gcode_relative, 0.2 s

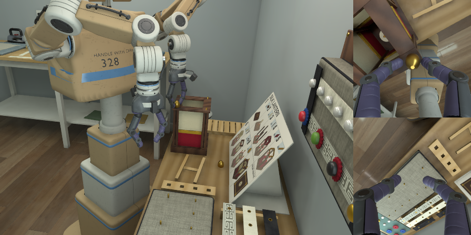R 481 -238 251, -1 0 -100, 29 96 0, 36, tips 0 -26 146, 0 26 146. L 321 82 225, 0 0 -100, 5 -100 0, 29, tips 0 23 146, 0 -23 146. Base. Camera 988 -738 668, -57 70 -43, 77 64 3

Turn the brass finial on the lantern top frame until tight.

T1 G91 G1 X0.3 Y0.3 Z0.0 A0.0 B0.0 C0.0 S35.8
T2 G91 G1 X0.9 Y0.6 Z0.0 A0.0 B0.0 C23.6 S29.2
